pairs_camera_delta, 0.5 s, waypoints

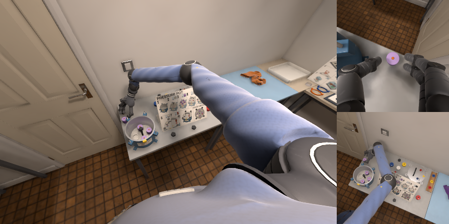R -361 22 1040, -40 82 41, -69 -56 46, 58, tips 0 -41 176, 15 39 178, -15 39 178. Base. Head -19 50. Camera 901, 0 -63 -77

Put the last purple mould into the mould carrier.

position x=-10 y=+35 z=+28 rotation rx=+0.1 ry=+0.0 rz=+0.1 grip=+1 thumb thumb_x=+0 thumb_y=+0 thumb_z=+0 index index_x=+0 index_y=+0 index_z=+0 middle middle_x=+0 middle_y=+1 middle_z=+0 | base forward=+0 left=+0 turn_left=+0.0 | head pan=+0.1 tilt=+0.0
